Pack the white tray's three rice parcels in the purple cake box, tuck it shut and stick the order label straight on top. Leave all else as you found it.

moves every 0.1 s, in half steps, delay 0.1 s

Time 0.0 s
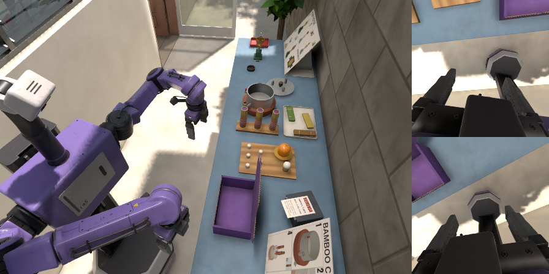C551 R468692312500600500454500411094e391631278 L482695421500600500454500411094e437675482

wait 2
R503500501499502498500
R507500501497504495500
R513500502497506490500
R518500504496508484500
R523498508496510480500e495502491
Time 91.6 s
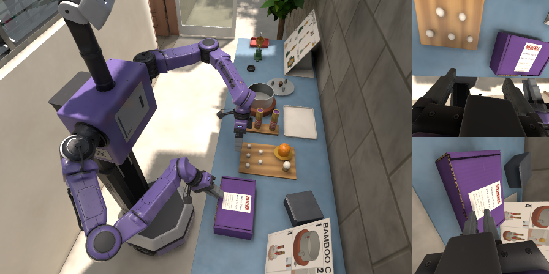C551 R504731363563576488575435486009e419680303 L526713415495597474482474405094e496656507

R534516496510500549500
R531522495509500543500
R521518498506500528500
R511510499504500516500
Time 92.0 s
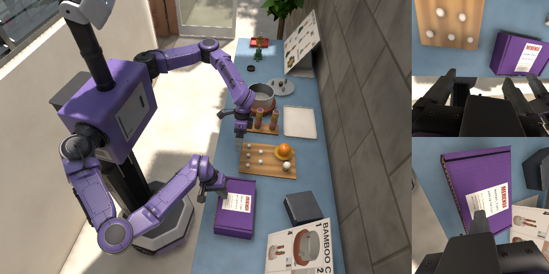C551 R509733362540591492590459483000e428677307 L526713415495597474482474405094e496656507

hold
hold
hold
hold
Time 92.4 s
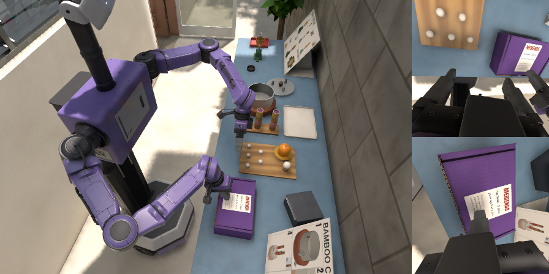C551 R511734362533594494592466483000e431677309 L526713415495597474482474405094e496656507

R500514500
R500530500
R500540500e497522506
R500540500
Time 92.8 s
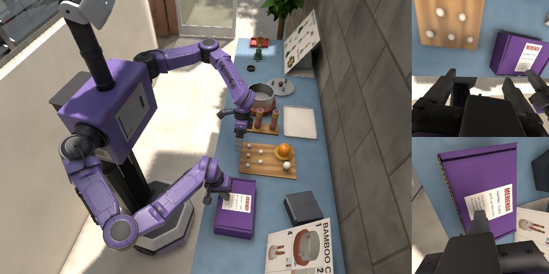C551 R511736362533594494592466483000e431678309 L526713415495597474482474405094e496656507

R500530500
R498520501
hold
R498504501
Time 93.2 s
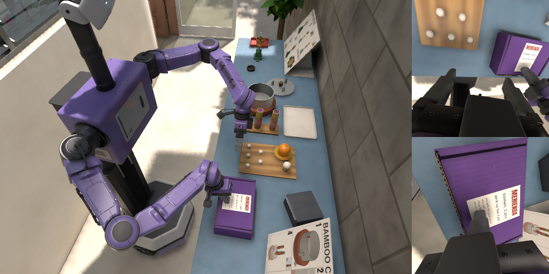C551 R511741362533594494592466483000e431680310 L526713415495597474482474405094e496656507

R498492501
R503480501
R519472497
R535474493
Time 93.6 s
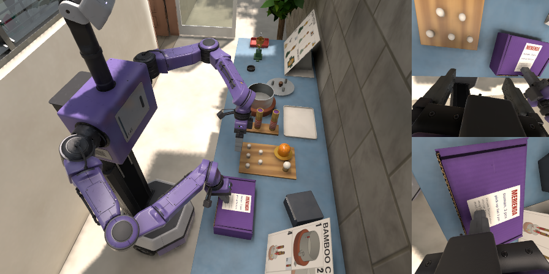C551 R511740362533594494592466483000e431680309 L526713415495597474482474405094e496656507

R547488491e524500519
R552502491e527508524
R539516493
R522524495
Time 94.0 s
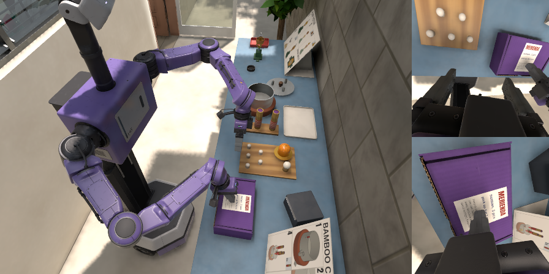C551 R517737361533594494593466483000e434679312 L526713415495597474482474405094e496655507

R508522498
R501516497
hold
R500504500
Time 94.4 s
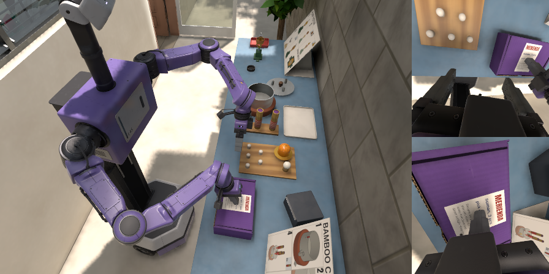C551 R520741361533594494592466483000e435680313 L526713415495597474482474405094e496656507

R498492501
R502480499
R516474496
R535474493e519492515
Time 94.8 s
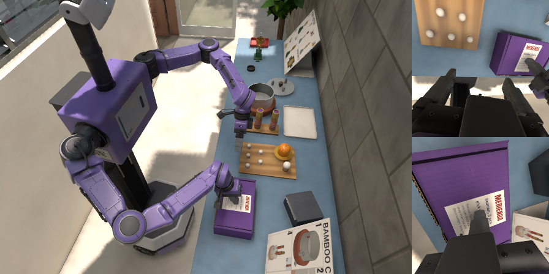C551 R520740361533594494592466483000e435680313 L526713415495597474482474405094e496656507

R550488492e527500524
R552502491e526504527
R537518494e518508522
R520524496e510510515
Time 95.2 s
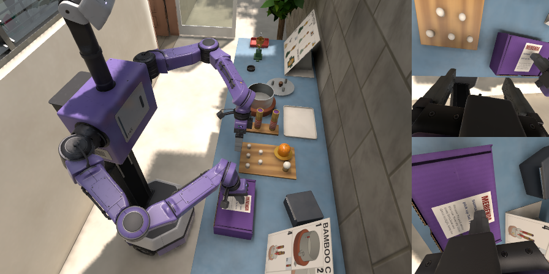C551 R527737359533594494593466483000e439679316 L526713415495597474482474405094e496656507

R506522499
R502514499
R500506500
R500506500
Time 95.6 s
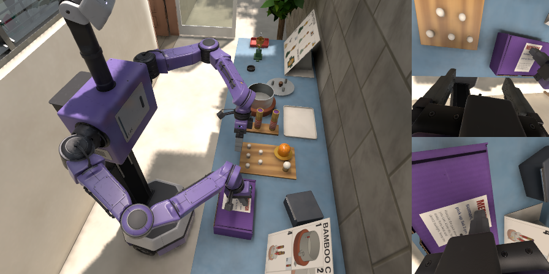C551 R529740359533594494592466483000e440680318 L526713415495597474482474405094e496656507

hold
hold
R500484500
R496460497500500500515
R481434481e482474471
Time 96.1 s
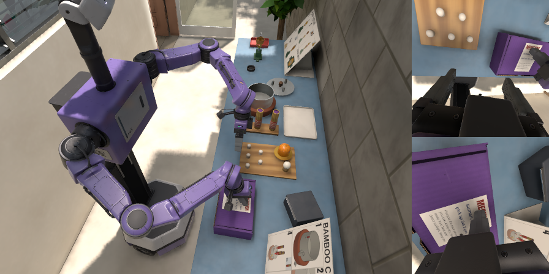C551 R529740359533594494592466483000e440680318 L526713415495597474482474405094e496656507

R459424461500500500535e463468452
R436428439e438470435
R421440424500500500522e421470429
R414450414e408472429
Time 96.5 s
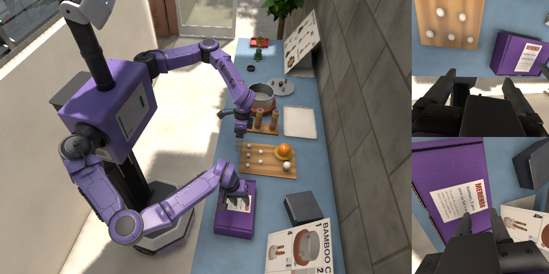C551 R523728352534594494592465483053e435675311 L526713415495597474482474405094e496656507

R413452413501500502522e402472434
R413454413
R413456417499500503512
R423460428
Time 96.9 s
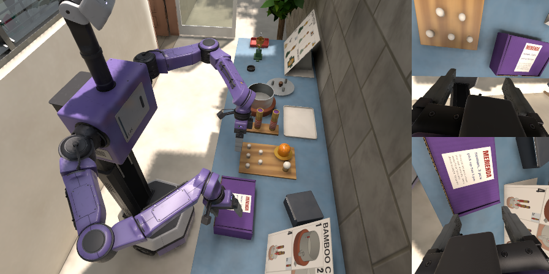C551 R509720338534594494592465483093e420671300 L526713415495597474482474405094e496656507

R437468441
R461480462
R481492481
hold
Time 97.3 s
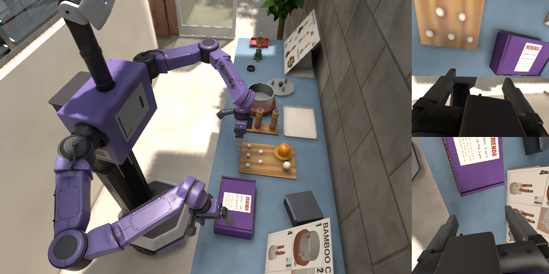C551 R499715329534594494592466483094e406666295 L526713415495597474482474405094e496656507

hold
hold
hold
hold
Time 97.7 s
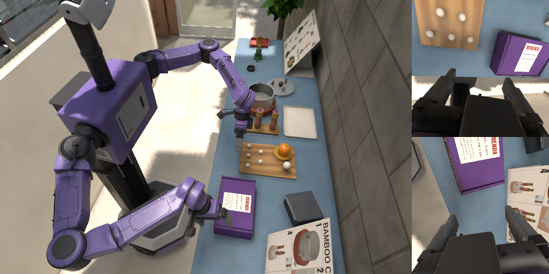C551 R499715329533594493593466483094e405666294 L526713415495597474482474405094e496656507

hold
hold
hold
hold
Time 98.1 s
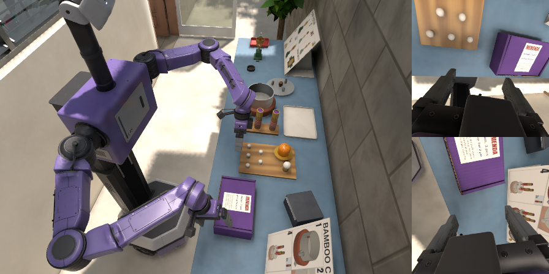C551 R499715329533594493593466483094e405666294 L526713415495597474482474405094e496656507

hold
hold
hold
hold
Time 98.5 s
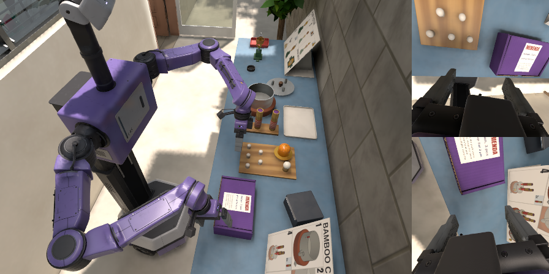C551 R499715329533594493593466483094e406666294 L526713415495597474482474405094e496656507

done
